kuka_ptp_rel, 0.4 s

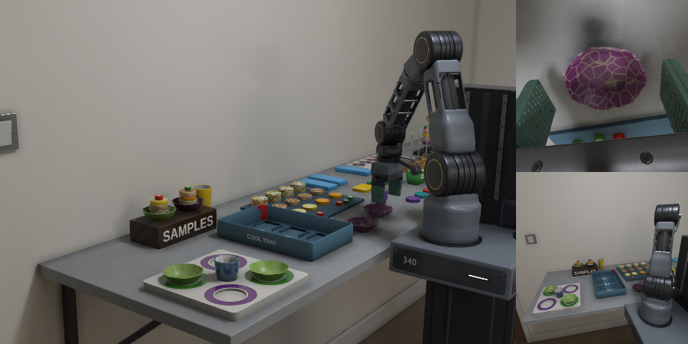R joints 125 14 129 1 36 -36, -135 -280 72, 1 -1 -100, 100 -1 1, 94. Torso joints 511. Base. Camera 1671 630 609, -77 -59 -23, -61 79 1

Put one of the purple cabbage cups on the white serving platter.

PTP_REL {A1 -1.42, A2 4.21, A3 -2.42, A4 0.04, A5 -1.82, A6 1.37}
